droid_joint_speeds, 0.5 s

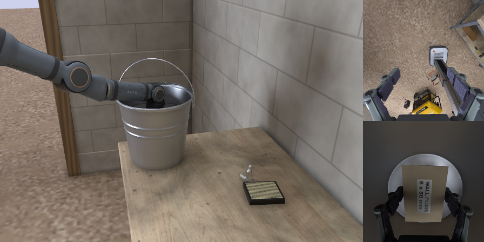R joints 49 15 22 3 -71 76, 595 -404 31, 0 -12 -99, -100 -3 1, 90. L joints 5 146 110 145 -78 11, 403 338 529, 0 0 -100, 0 -100 0, 106. Torso joints 930. Camera -332 -1067 682, 77 48 -42, 52 -85 0

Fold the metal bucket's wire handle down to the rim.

[-0.59, 0.23, 1.33, 0.38, -0.51, 0.00, 0.16, 0.00, 0.00, 0.00, 0.00, 0.00, 0.00, 0.00, 0.000]
